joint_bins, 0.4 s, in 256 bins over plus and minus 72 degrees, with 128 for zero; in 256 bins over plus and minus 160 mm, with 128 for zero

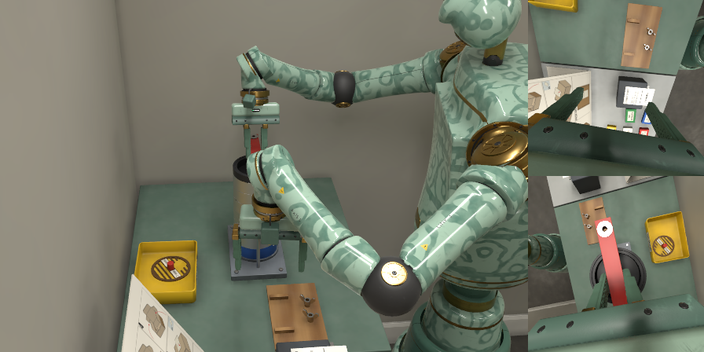R joints 70 20 -45 80 123 -133 -4, 535 -99 300, -6 33 -94, 98 20 1, 25. L joints 65 48 -52 106 127 -139 15, 463 272 268, 0 0 -100, -100 -7 0, 110. Torso joints 372. Base. Camera 372 1229 1043, 9 -85 -52, -99 -11 1

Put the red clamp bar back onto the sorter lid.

125 128 129 128 124 130 125 36 128 128 128 128 128 128 128 255 128 128 128 128
